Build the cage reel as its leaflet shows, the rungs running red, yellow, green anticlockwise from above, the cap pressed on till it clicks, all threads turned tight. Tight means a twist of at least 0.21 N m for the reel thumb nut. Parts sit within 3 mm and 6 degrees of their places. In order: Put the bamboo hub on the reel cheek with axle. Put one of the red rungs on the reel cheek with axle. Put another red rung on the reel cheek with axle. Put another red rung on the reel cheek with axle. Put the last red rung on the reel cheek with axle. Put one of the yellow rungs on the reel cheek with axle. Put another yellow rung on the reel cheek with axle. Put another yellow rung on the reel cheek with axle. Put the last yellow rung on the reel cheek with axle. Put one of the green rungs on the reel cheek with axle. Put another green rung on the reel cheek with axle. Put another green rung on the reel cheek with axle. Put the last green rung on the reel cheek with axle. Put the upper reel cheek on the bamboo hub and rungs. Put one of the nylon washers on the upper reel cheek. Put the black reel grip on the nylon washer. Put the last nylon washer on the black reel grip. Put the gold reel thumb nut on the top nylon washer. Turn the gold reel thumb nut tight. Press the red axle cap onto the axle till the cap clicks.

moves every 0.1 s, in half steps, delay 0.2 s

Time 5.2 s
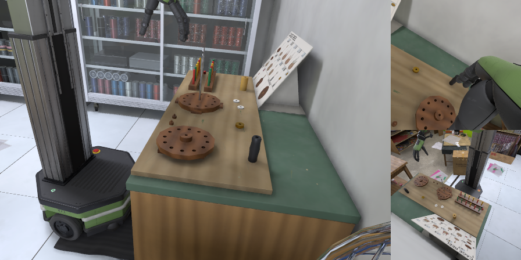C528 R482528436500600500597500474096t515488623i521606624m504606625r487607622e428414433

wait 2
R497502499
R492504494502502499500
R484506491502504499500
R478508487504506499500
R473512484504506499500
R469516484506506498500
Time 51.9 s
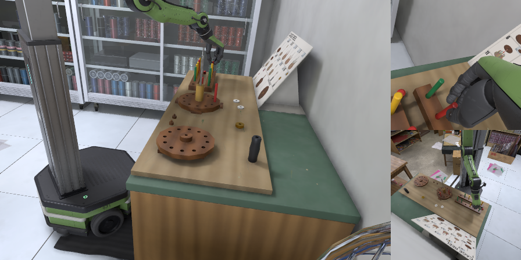C528 R530581584500600500590500545004t515536624i524555625m506556625r490540566e451513532

Rt500503499i500500499m500500499
Rt501508497i499499498m500498498r500500498
Rt501511496i499499498r500500497
Rt501509497i499496499m500496498
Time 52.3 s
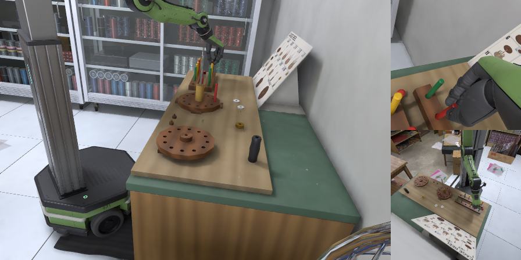C528 R530581584500600500590500545002t515537624i524553625m506554625r490540566e451513532

Rt500507498r500500497
Rm499495498r500500497
hold
Rr500500497
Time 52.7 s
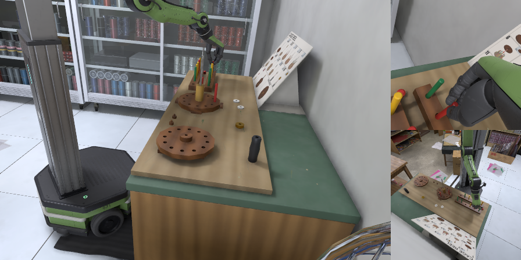C528 R530581584500600500590500545000t516538624i524553625m506554625r490540562e451513532

hold
R500490500
R500476500t500508498m500497499r500501498
R500464500
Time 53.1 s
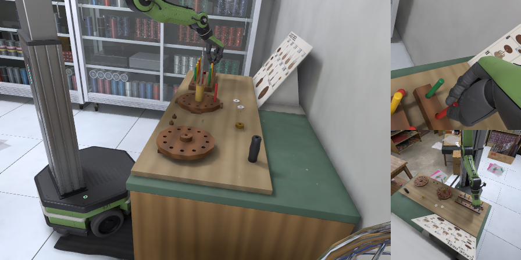C528 R530580584500600500590500545000t516538624i524553625m505553625r490540559e450514532

R500460500
R499446496503506501500r500501498
R497426491506514504500
R489414474506522506500
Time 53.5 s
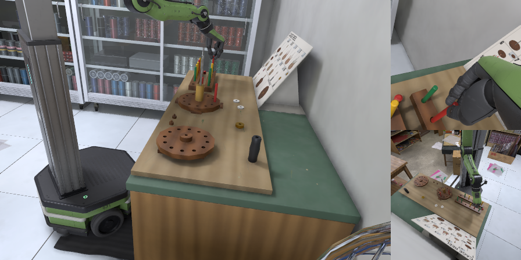C528 R530571583500600501590500543000t516539624i524553625m506554625r490542557e449515530

R479416452505526507500
R467432431502526506500
R457456414499526504500
R449480405499526503500
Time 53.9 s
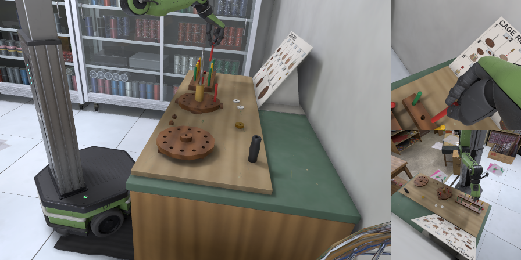C528 R526554574496600505596502527000t516539624i524553625m506554625r490542556e446517521

R448496402496524501500
R448508402496520499500
R449514404496518499500
R451520403495514498500
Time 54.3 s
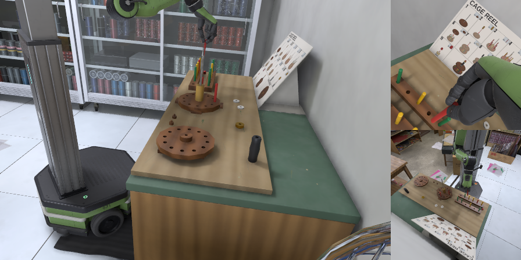C528 R515552554497600504599503510000t516539624i524553625m506554625r490542556e437519501

R454522402494510496500
R456526401496508495500
R460530400496504495500
R466534399498500494500
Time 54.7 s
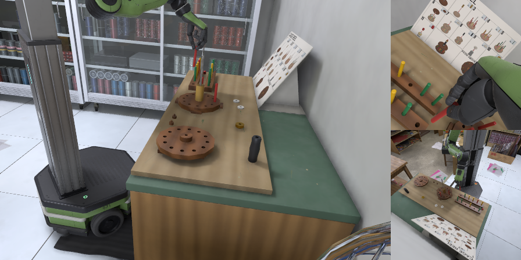C528 R504556533500600501600500501000t516539624i524553625m506554625r490542556e428513478

R473536399498494494500
R480542401499490498500
R488548407500490500500
R493550426499490503500
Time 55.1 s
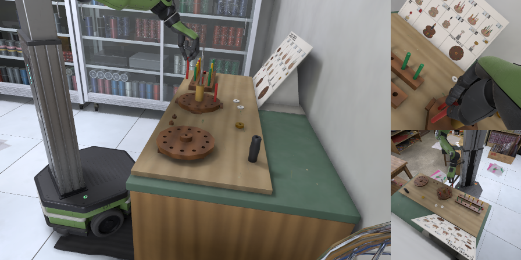C528 R498564511503600500600497504000t516539624i524553625m506554625r490542556e426496455

R497546450499492503500
R499532475
R499514492
hold
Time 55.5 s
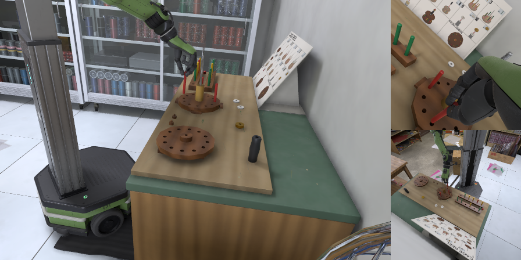C528 R497573499502600500599498510000t516539624i524553625m506554625r490542556e426490450

hold
hold
R503506501
R504514501
R504518499
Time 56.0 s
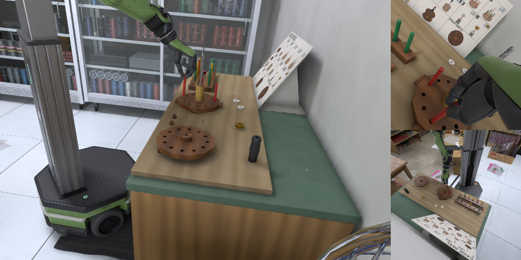C528 R497574499502600500600498510000t516539624i524553625m506554625r490542556e425491450

R502518499
R498518501
R497518503
R496512501500498500500
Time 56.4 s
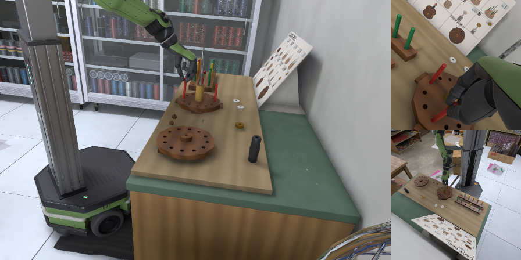C528 R497578499502600500600498510000t516539624i524553625m506554625r490542556e424495453

R498504501
R499500498500500500500
hold
Rr500501500
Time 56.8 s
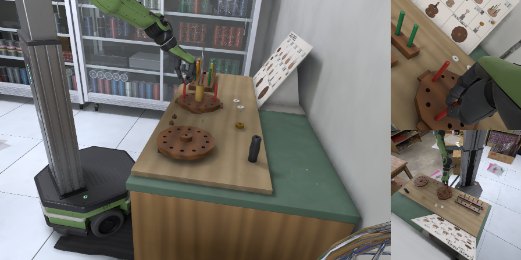C528 R497580499502600500599498510000t516539624i524553625m506554625r490542556e423496454

Rt500503498i499500499m501499498r500500502
Rt500497500i500505500m501505500r500499505
Rt499492500i501508500m501508500r500496508
Rt499492501i500508500m500508501r500498507
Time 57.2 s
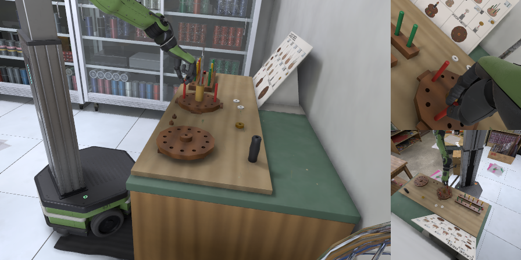C528 R497580499502600500599498510001t516539624i524555625m506555625r490542558e423496454

Rr500499506
Rm500502500
hold
hold
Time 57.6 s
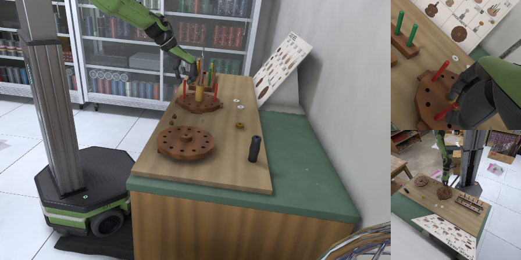C528 R497580499502600500599498510016t515531624i524563625m506563626r490540565e423496454

hold
hold
R500484500
R500466506
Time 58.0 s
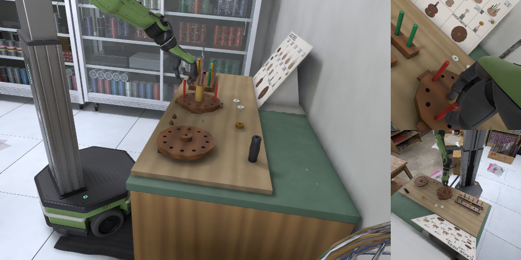C528 R497580499502600500599498510017t515531625i524563625m507563625r490540566e423496454

R500456530500506500500
R499452558500510500500
R502460582500508500500
R507470597501504502500
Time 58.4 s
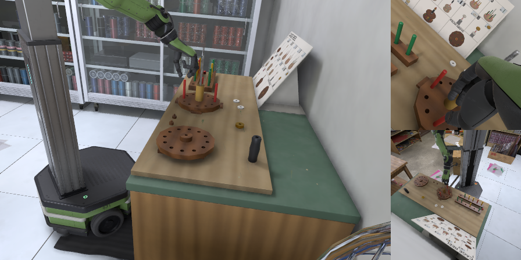C528 R497571505502600500600498506017t515531625i524563625m507563625r490540566e424495453

R512478604501500504500
R516482605503494503500
R519488606503488503500
R519492606503482501500
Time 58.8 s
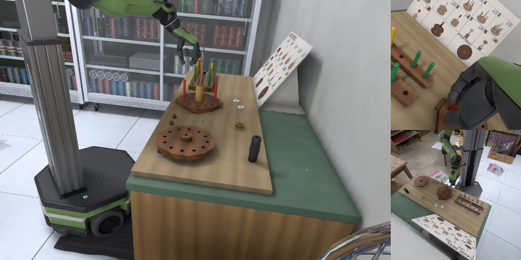C528 R500566527500600501600500506017t515531625i524563625m507563625r490540566e423510471

R519494606504478501500
R520496603504476499500
R522500605503474497500
R522504605503474497500
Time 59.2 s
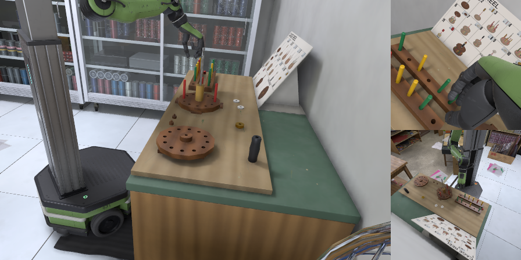C528 R505565549499600503598500521017t515531625i524563625m507563625r490540566e425519493

R522510605502472495500
R522514605500472494500
R522524596500474494500
R520534586500476494500
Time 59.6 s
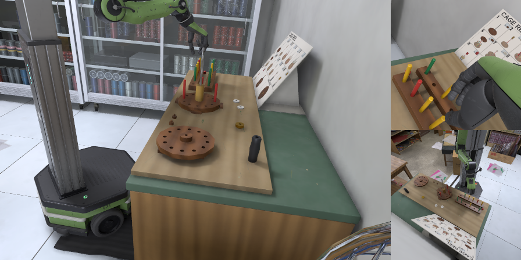C528 R509566568502600504592497538017t515531625i524563625m507563625r490540566e428522508

R513540561498482494500
R506538534499488496500
R500524513
hold
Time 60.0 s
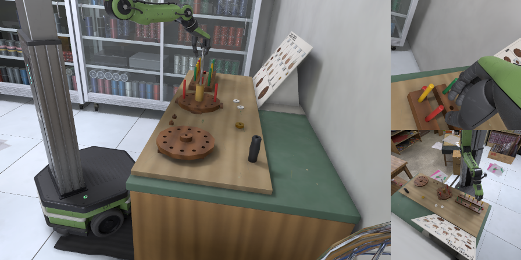C528 R514574585505600503584494553017t515531625i524563625m507563625r490540566e433521525

hold
R498514501500498500500
R497526503
R496528506
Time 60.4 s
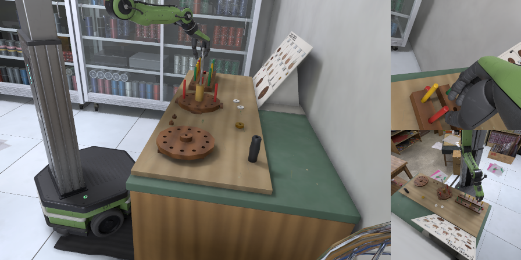C528 R514576585505600503584494554017t515531625i524563625m507563625r490540566e433521526

R497522503
hold
R500502500
hold
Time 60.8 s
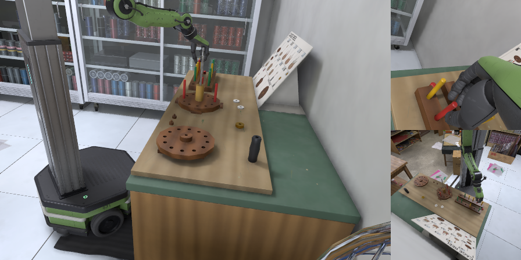C528 R513581586505600503584494555017t515531625i524563625m507563625r490540566e434520527

Rt500506500i500495500m500495500
hold
Rt500506500i500495500m500495500
Rt500506500i500495500m500495500
Rt500505500i500495500m500495500
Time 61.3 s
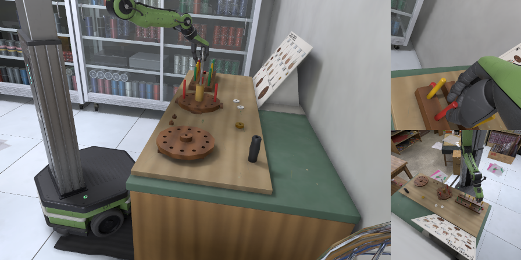C528 R513581586505600504584494555007t515536625i524558625m507558625r490540566e434520527

Rt500506500i500495500m500494500
Rt500504498i499498499m500499499
Rt501508497i498497499m499498498r500501498
Rt501510496i498496498m499497497r500500497
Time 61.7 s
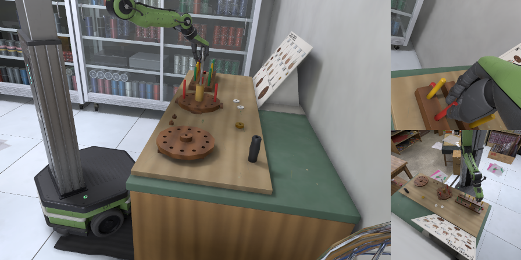C528 R513581586505600504584494555001t515538626i525555626m507555626r490540566e434520527

hold
Rt501509497i499494498m500495498r500500497
Rt501509497i499495498r500500497
Rr500500497
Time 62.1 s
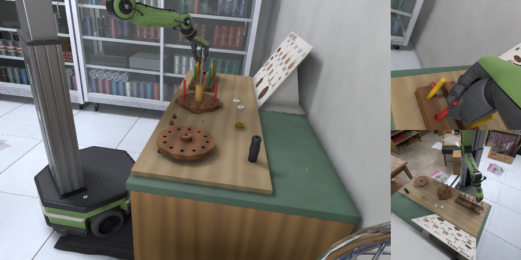C528 R513581586505600504584494555000t515540624i524556626m506555625r490540563e434520527

hold
Rr500501497
R500492500
R500476500
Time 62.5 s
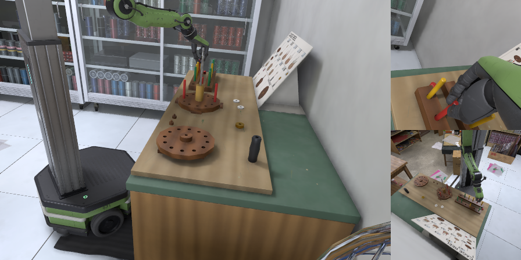C528 R513581586505600504584494555000t515540624i524555625m506554625r490540560e434520527

R500464500r500501498
R498460501
R486456490
R464452470501502502500r500501499
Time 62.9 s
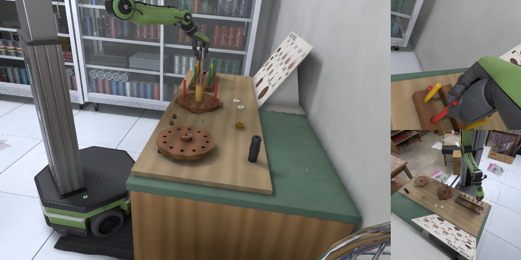C528 R513574586505600504584494554000t515540624i524555625m506554625r490542557e433521526

R446454449501506502500
R433460432501508502500
R433470420501510502500
R438478414501512502500
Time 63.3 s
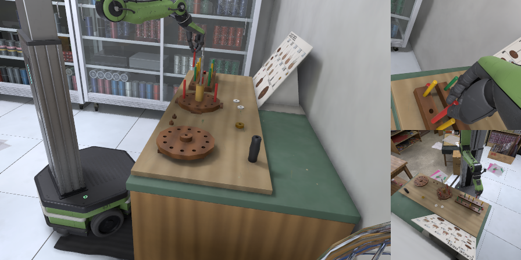C528 R503565576504600504586494551000t515540624i524555625m506554625r490543556e423523516

R446484409501514502500
R453486404499516503500
R460488400499518503500
R468492397499518503500
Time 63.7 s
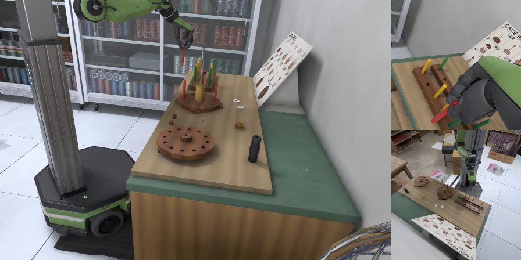C528 R490561557504600504590495542000t515540624i524555625m506554625r490543556e412521496

R475494394499518503500
R485496391497520503500
R493500392497520503500
R504502392498520505500
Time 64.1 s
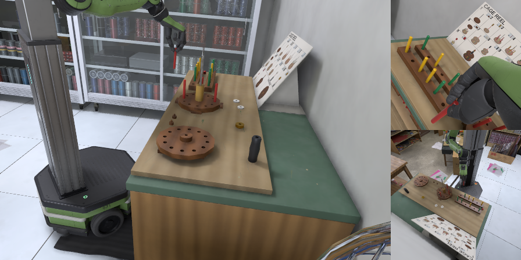C528 R484559534503600503596497529000t515540624i524555625m506554625r490543556e411509469

R513504393498522505500
R522506395496524506500
R531510398495524504500
R541514400497524503500
